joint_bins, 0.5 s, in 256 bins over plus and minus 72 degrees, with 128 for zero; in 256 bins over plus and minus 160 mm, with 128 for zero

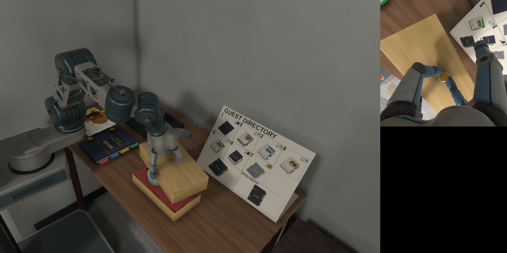R joints -5 88 27 83 -51 59 48, 433 -376 1004, 40 3 -91, 9 -100 1, 17, tips 0 -18 156, 98 0 156, 0 17 157, -98 0 156. Torso joints 568. Base. Camera -27 -922 1651, 57 58 -59, 75 -66 7

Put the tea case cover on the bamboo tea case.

119 136 132 132 129 129 107 3 128 128 128 128 128 128 128 128 128 128 128 128 127 128 128 128
